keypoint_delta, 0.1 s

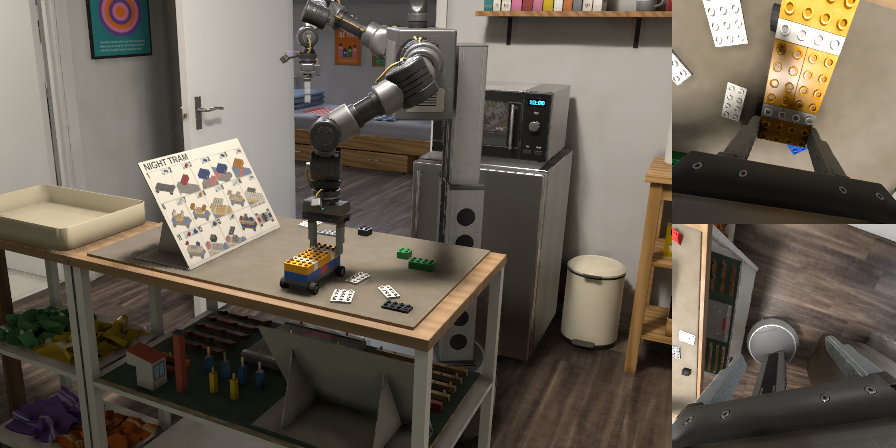R -100 286 2478, 0 100 0, -3 0 100, 110. L -22 558 1622, 0 100 0, -88 0 48, 63. Base. Camera 637, 0 29 96, 100 0 0

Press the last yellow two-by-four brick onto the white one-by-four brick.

R500500500 L500500500491500505509501495 B500500500
